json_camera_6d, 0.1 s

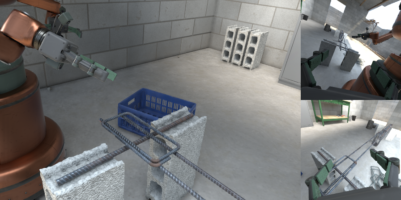R -110 -63 655, 87 49 4, -1 9 -100, 125. L -404 -315 1154, 51 49 -71, -83 4 -56, 138. Camera 888, 6 -88 -47
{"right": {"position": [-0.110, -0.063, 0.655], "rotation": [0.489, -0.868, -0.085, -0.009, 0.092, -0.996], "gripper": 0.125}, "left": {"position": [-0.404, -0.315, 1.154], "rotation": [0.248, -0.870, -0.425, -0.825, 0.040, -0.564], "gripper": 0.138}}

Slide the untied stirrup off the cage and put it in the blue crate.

{"right": {"position": [-0.123, -0.046, 0.700], "rotation": [0.563, -0.826, 0.034, 0.176, 0.079, -0.981], "gripper": 0.085}, "left": {"position": [-0.404, -0.315, 1.153], "rotation": [0.248, -0.870, -0.425, -0.825, 0.040, -0.564], "gripper": 0.138}}
